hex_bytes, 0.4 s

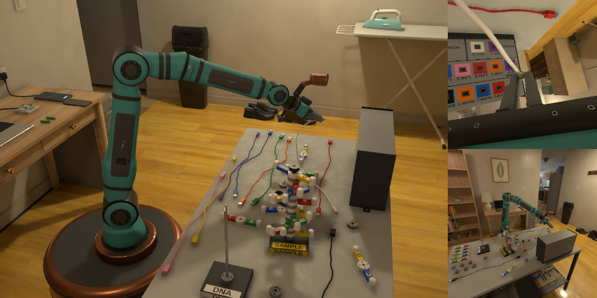R 368 716 1531, 82 56 15, -18 0 98, 11. Base. Camera 897, -1 49 87, 100 2 0

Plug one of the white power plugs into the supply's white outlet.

92F60D9F09D07F292FFFF800800800
